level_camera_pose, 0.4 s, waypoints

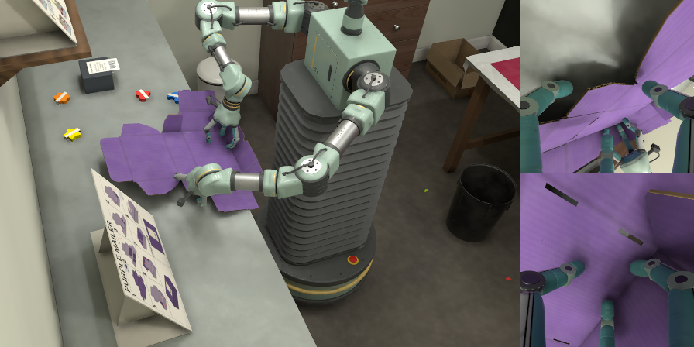R -61 1394 1512, -23 97 -9, 90 24 35, 63, tips 0 -40 146, 35 20 146, -34 20 146. L -127 1354 1260, -24 74 63, -94 -33 3, 95, tips 0 56 146, 48 -28 147, -48 -28 146. Base. Camera 2269, 4 72 70, 100 -6 0
R485849628477597491590524535063t500500500i500500500m500500500 L468839565476574563406467503095t500500500i500500500m500500500 B500500500

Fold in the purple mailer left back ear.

R484851628495600498593505537064t500499501i500500502m499500502 L466836570475574562406466503095
